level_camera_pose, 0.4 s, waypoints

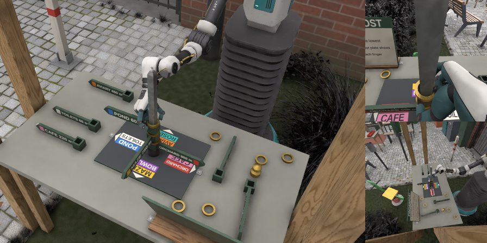R -67 1008 917, 40 83 -40, -72 1 -69, 38, tips 15 10 113, 15 83 115, 6 44 67, -10 40 60, -22 40 54. Base. Camera 1187, 3 73 68, 100 -4 0
R483752479540583460428501431038t500500500i500500500m500500500r500500500l500500500 B500500500

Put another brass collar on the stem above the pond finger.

R483750480540583460428501431039i500501500m500499508r500500503l501499505
